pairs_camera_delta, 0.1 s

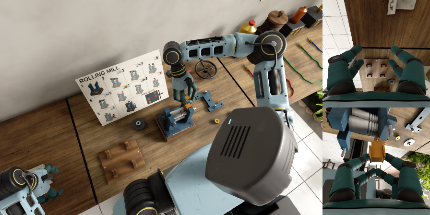R 118 -34 726, 36 71 61, 73 -62 30, 24, tips 18 -19 130, 19 21 131, -19 4 125, -19 -6 125. L -412 288 639, -3 40 91, -44 -83 35, 61, tips 19 39 131, 19 -39 131, -19 -39 131, -19 39 131. Base. Camera 915, 4 -40 -91

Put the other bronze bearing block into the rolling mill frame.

R: position x=-57 y=+36 z=-18 rotation rx=-0.6 ry=+5.1 rz=+12.5 grip=-14 thumb thumb_x=+0 thumb_y=+31 thumb_z=-16 index index_x=+1 index_y=-48 index_z=-36 middle middle_x=+0 middle_y=-27 middle_z=-22 ring ring_x=+0 ring_y=+28 ring_z=-22 | L: position x=+0 y=+0 z=+0 rotation rx=+0.1 ry=+0.0 rz=+0.0 grip=+1 thumb thumb_x=+0 thumb_y=+0 thumb_z=+0 index index_x=+0 index_y=+0 index_z=+0 middle middle_x=+0 middle_y=+0 middle_z=-1 ring ring_x=+0 ring_y=+0 ring_z=+0 | base forward=+0 left=+0 turn_left=+0.0
